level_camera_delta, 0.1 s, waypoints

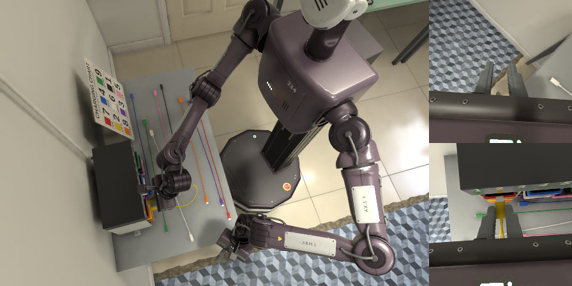R -173 1048 195, -46 88 -12, -27 -1 96, 14. L 75 1136 5, -33 81 -49, -83 0 55, 21. Base. Camera 1255, 3 93 37, 100 -4 0

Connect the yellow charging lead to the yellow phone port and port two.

R496502500500500500486 L502500496500499500500 B500500500
